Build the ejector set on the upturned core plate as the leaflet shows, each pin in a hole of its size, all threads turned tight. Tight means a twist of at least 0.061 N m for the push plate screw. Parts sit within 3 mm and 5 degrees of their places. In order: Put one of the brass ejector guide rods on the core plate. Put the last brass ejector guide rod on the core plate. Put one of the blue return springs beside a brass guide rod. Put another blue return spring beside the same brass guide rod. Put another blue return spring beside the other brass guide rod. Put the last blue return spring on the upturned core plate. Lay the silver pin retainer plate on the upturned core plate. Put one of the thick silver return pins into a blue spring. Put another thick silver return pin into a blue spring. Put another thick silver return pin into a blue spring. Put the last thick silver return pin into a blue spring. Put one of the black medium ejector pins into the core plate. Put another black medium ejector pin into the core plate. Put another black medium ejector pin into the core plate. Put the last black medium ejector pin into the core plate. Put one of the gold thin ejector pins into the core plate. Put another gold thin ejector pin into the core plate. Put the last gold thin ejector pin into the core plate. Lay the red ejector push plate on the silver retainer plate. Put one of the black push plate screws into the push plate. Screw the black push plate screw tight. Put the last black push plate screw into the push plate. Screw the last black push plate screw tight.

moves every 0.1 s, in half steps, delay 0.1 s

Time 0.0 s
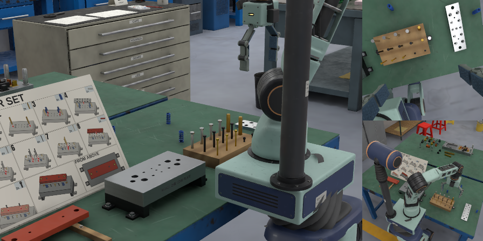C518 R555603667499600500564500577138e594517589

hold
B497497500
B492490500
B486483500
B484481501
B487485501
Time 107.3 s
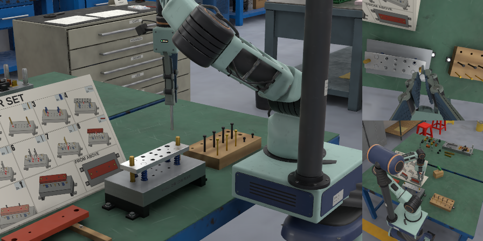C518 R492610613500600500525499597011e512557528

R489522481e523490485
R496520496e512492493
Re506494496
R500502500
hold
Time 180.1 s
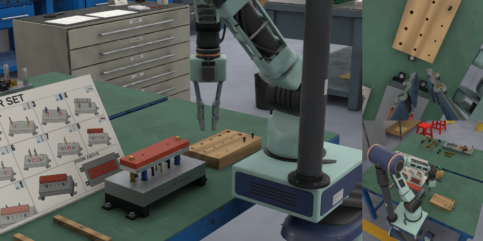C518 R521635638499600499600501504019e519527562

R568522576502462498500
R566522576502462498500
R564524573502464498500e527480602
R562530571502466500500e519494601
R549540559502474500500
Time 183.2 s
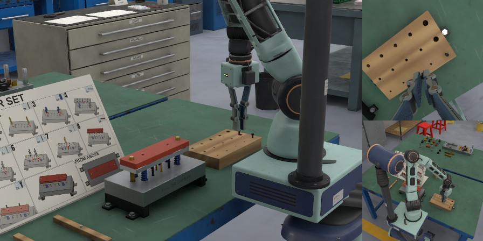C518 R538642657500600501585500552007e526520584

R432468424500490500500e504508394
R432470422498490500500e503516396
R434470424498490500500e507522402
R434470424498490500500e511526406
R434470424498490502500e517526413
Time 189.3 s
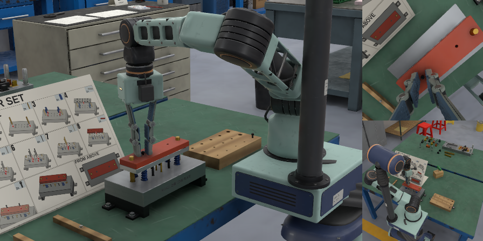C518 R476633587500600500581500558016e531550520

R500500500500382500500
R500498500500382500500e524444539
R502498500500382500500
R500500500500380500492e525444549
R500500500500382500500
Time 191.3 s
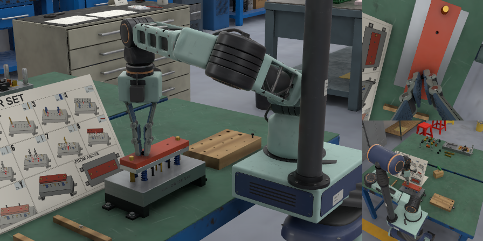C518 R476633587500600500594500466008e523569513

R500500502502616500500e480552491
R500500500502610500500
R500500500502570500500
R500500500500524500500e494514500
R500500500500504500500
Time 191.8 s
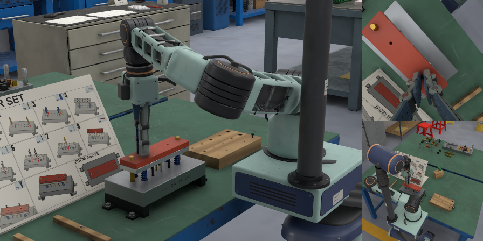C518 R476633587500600500535500406008e519578512

hold
R500500500500490500508
R500500500500450500500
R502498500500406500500e516462503
R502500500500384500500
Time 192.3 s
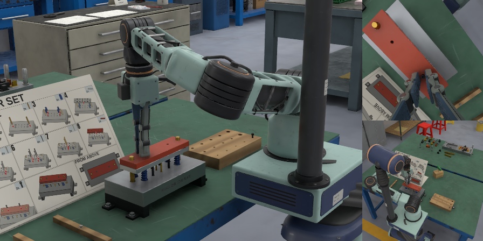C518 R476633587500600500558500419016e521573512

R500500500500384500500e522450507
R500500500500380500500
R500500502500382500500e521448513
R500500500500380498500
R500500500500382498500e523446519
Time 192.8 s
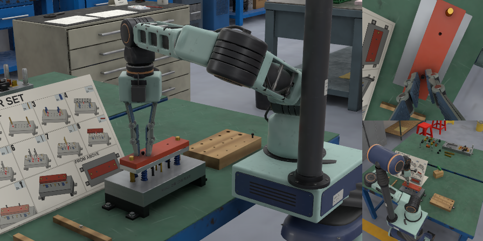C518 R476633587500600500599500517016e527559516

R500500500500384500500
R500500500500382500500e525444525
R500500500500382500500
R500500500500380500500e526442535
R500500500500382500500
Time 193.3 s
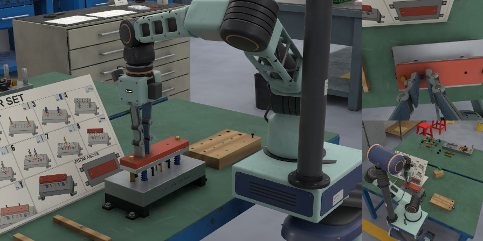C518 R476633587500600499528501596016e534542524

R500500500500382500492e526444545
R500500500500382500500
R500498500502400500500e522454545
R500498502502482500500
R500498500500570500500e486536463
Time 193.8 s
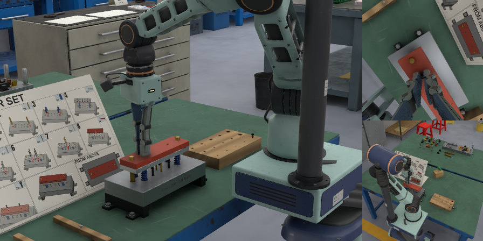C518 R476633587500600500436500577008e539531534

R500498500500612500500
R500498502500620502500e475562447
R500498502502620502500
R500498502502620500500e472564456
R500498502500620500500
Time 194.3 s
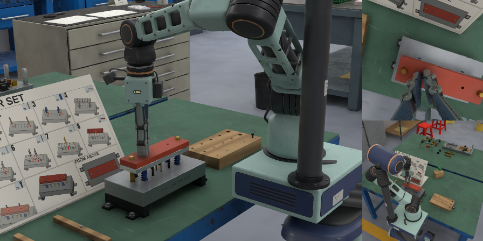C518 R476633586500600500533500594008e532547521

R500498502500620500500e474562469
R500498502502618500500
R500498502502620500500e475564475
R500498502500618500500
R500498502500618500500e477556483
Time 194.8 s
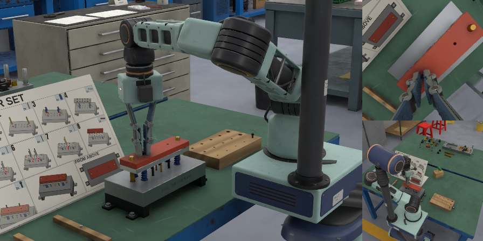C518 R476633586500600500599500511008e525563514

R500498502502620500500
R500498502502618500500e481556487
R500498502502618502500
R500498500502612500500
R500498500500570500500e494512500
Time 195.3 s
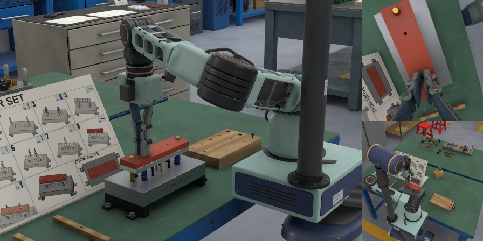C518 R476633587500600500554500416008e520577512

R500498500500524500500
hold
hold
hold
hold
R500496500
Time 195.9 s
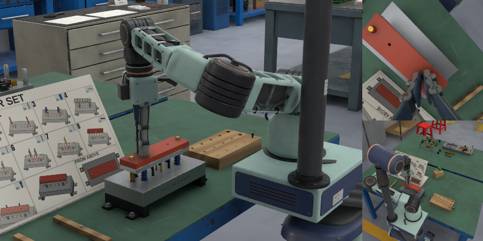C518 R476633587500600500535500406008e520576512

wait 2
R500496500500450500508
R500496500500400500500e518456505
R500496500500384500500
R500498500500384500500e521448511
R502500500500382500500
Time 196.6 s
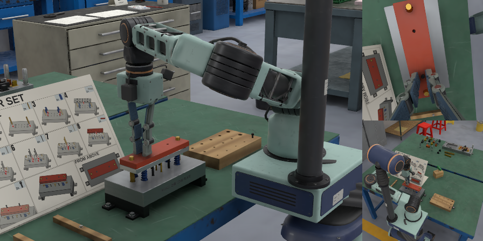C518 R476633587500600500592500461016e524566514

R502500500500382498500e523446515
R500500500500384498500
R498500500500382500500e523446523
R500500500500380500500
R502500500500380500500e525442529
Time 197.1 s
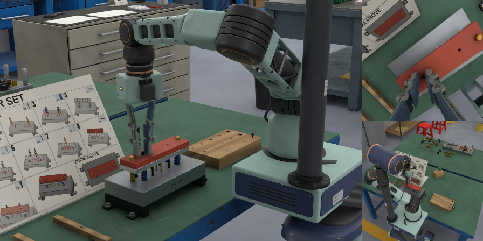C518 R476633587500600500575500566016e531550520

R500498500500382500500
R500498500500384500500e524442539
R500500500500384498500
R500500500500382498492e525444551
R500500500500382500500
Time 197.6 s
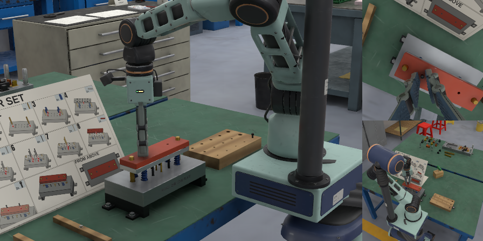C518 R476633587500600500473501596013e537534532

R500498500500398500500e520462541
R500498502500480500500e499506490
R500498502502570502500
R500498500502614502500e479556441
R500498500500622500500
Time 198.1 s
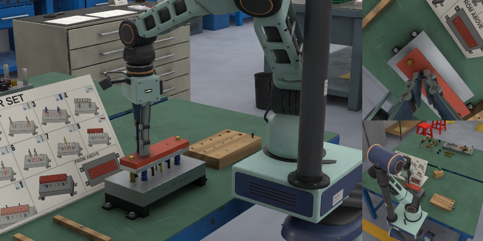C518 R476633586500600500477500597008e537536529

R500498502500620500500e471564450
R500498502502620500500
R500498500502618500500e474564461
R500498500500618500500
R500498500500618500500e475562471
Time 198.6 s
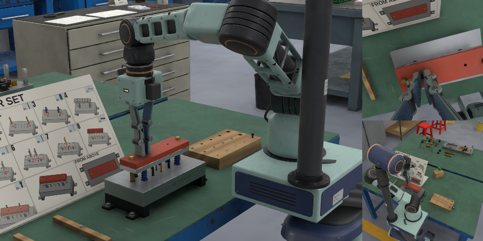C518 R476633587500600499579500562008e529552518

R500498500502618500500
R500498500502618500500e477560479
R500498500500618502500
R500498500500618502500e479556487
R500498500502618500500
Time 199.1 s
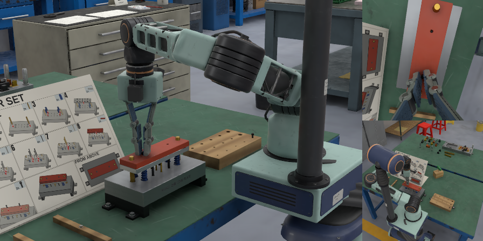C518 R476633587499600499590500456008e523568513

R500498500502618500500
R500500500500610500500e480546495
R500500500500566500500
R500498500500524500500
hold
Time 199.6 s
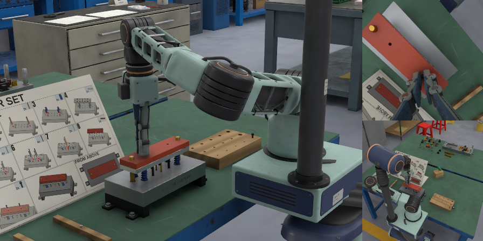C518 R476633587500600500535500406008e519578512

hold
R500498500500448500508
R500498500500398500500e518460503
R500498500500382500500
R500500500500384498500e520452507
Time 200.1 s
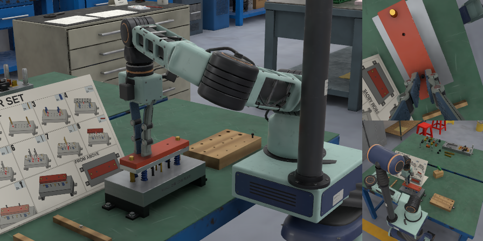C518 R476633587500600500581500442016e522570513

R500500500500382500500
R500500502500380500500e523446513
R502500500500382500500
R500500500500382500500e523446519
R500500500500380498500
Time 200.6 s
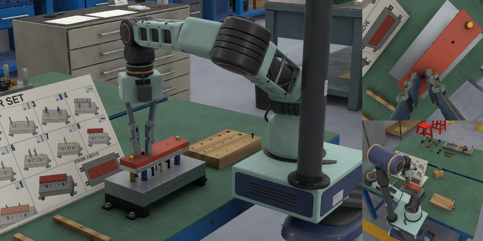C518 R476633587500600499588501548016e528555517

R500500500502382498500e525444527
R500498500500382500500e527444529
R500498500500384500500
R500500500500382500500e526440541
R500500500500382500492
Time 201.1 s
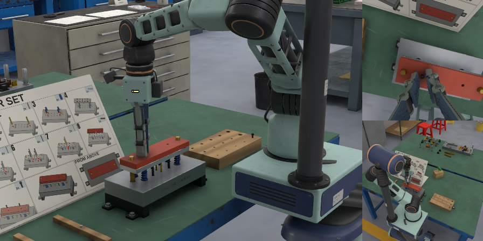C518 R476633587500600500495500600016e535539527

R500500500500382500500e525444553
R500498500500398500500
R500498500502480500500e504494506
R500498502502570500500
R500498500502614500500e475558443
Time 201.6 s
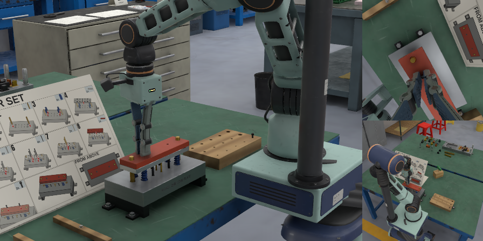C518 R476633586500600500456500590008e538533532

R500498502500622502497e473566445
R500498502500618502507
R500498502500618500500e474562459
R500498500500618500500
R500498500502618500500e474564465
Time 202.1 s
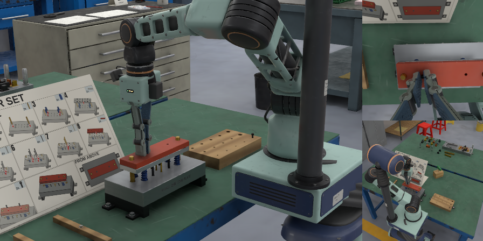C518 R476633587500600499562501578008e531550520

R500498500502620500500
R500498502502618500500e475560477
R500498502500620500500
R500498500500618500500e477558485
R500498500502618502500
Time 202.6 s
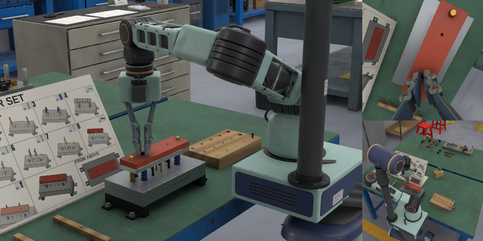C518 R476633587500600499597500477008e524566514

R500498500502618500500e481556487
R500498500500618500500
R500498500500612500500
R500498500502568500500e496514498
hold
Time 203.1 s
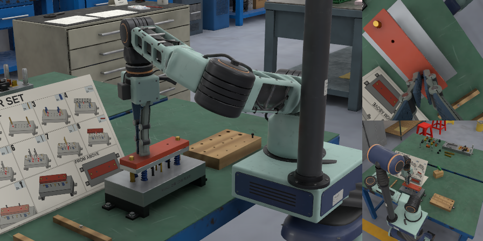C518 R476633587500600500537500407008e520577512

R500498500500504502500
hold
hold
R500498500500450498510
R500498500500400498508e518454505
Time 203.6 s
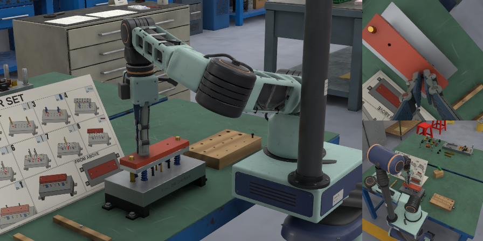C518 R476633587500600500548500412008e521574512

R500498500500382500500
R500500500500382500500e522450509
R502500500500380500500
R500500500500380500500e523446517
R502500500500382498500
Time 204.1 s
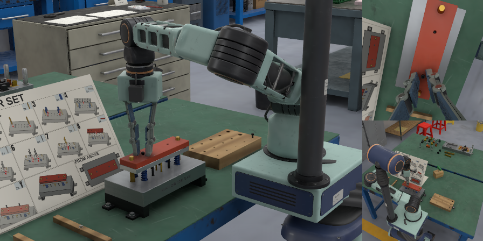C518 R476633587499600500600501505016e527559515

R500500500500382498500e521446523
R500498500500380500500
R500498500500380500500e526442531
R500500500500384500500
R498500502500382500500e524442541
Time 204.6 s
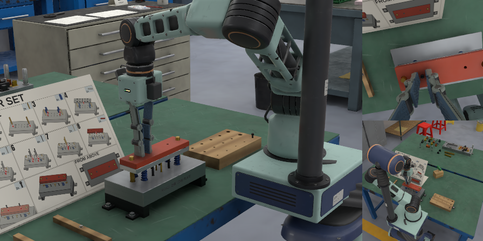C518 R476633587500600500539500592016e534543524

R500498500500382500500
R500498500500382500492e525444549
R500500500500382500500
R500500500502398500500e516462541
R500500500502482500500e498506492
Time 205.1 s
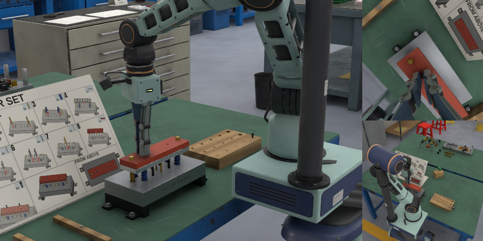C518 R476633587500600499437500578008e540529537

R500498502502570500500
R500498502500612500500e475558443
R500498502500620500500
R500498500502620500500e475564449
R500498500502620500500
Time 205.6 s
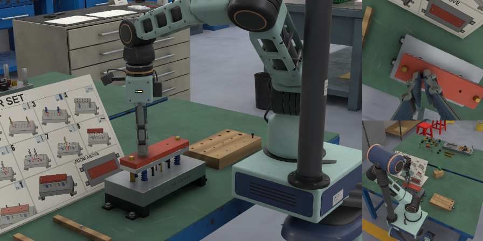C518 R476633587500600500522500597008e534542524

R500498502502620502500e474566459
R500498502500618502500
R500498502500616500500e473562471
R500498500500620500500
R500498500502620500500e477560479
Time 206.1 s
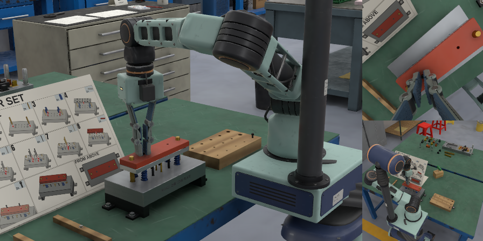C518 R476633587500600499598500521008e527559516

R500498500502618500500
R500498500502618500500e477556489
R500498500500620500500
R500498500500616502500e478552493
R500498500502610500500
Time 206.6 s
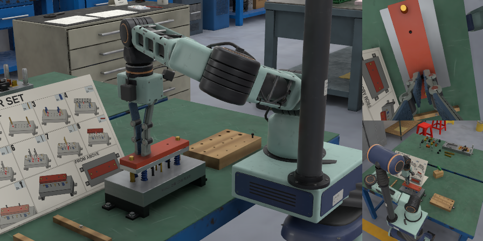C518 R476633587500600499561500421008e521574512

R500498500502568500500
hold
hold
R500498500500500500500
hold
R500498500500492500508
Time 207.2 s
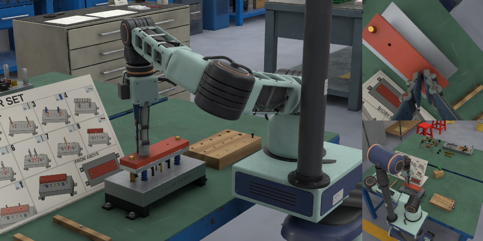C518 R476633587500600500535500406008e520577512

R500498500500450500500e506484502
R502498500500406500500
R502500500500384498500e520452507
R500500500500382498500
R498500500500380500500e521448511
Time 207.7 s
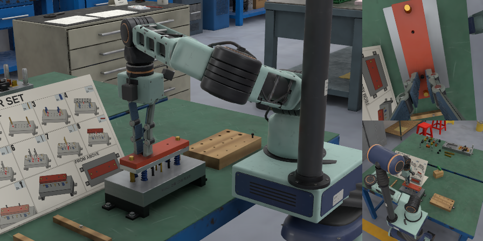C518 R476633587500600500592500462016e524567513

R500500500500382500500
R502500500500382500500e523446517
R500500500500382500500
R500500500500380500500e523444523
R500498500500384498500
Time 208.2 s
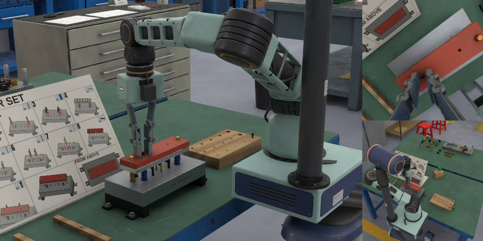C518 R476633587500600499575501567016e530552519

R500498500502382500500e524444533
R500500500500382500500
R500500500500382500500e526440543
R500498502500384500492
R500500500500382500500e525444551
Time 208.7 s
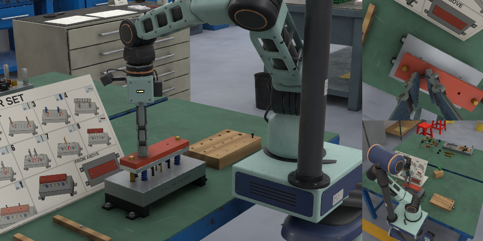C518 R476633587500600500472500596015e537535530

R500500500500398500500
R500500500502480500500
R500500500502570500500e486538459
R500500500502612500500
R500500502500620500500e473562445
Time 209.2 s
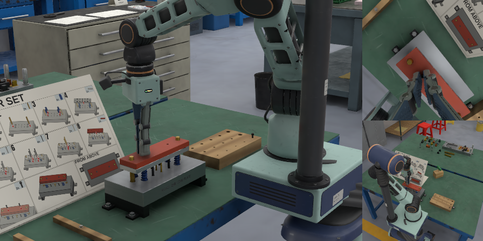C518 R476633587500600500477500597007e537536529

R500500502500622502500
R500500502502620500500e472566455
R500500502500620500500
R500500502500620500500e472564466
R500500502502620500500
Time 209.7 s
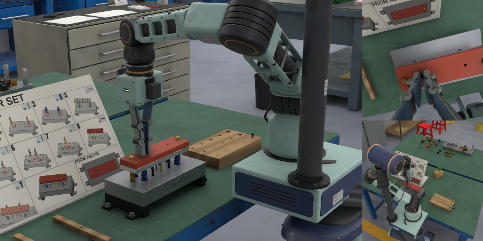C518 R476633586500600499579501562007e529553518

R500500502502618500500e475564475
R500502502502620500500
R500502502502620500500e477560483
R500502502500618500500
R500502502500618500500e477556489
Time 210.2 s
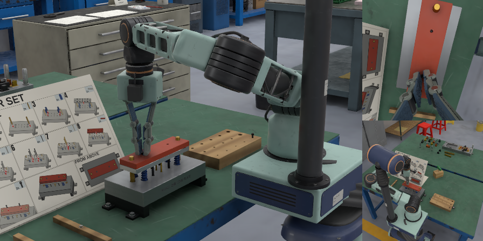C518 R476633587500600499590500456007e523568513

R500502502502618500500
R502502500502612500500e482552493
R502502500502568500500
R502502500500524500500
hold
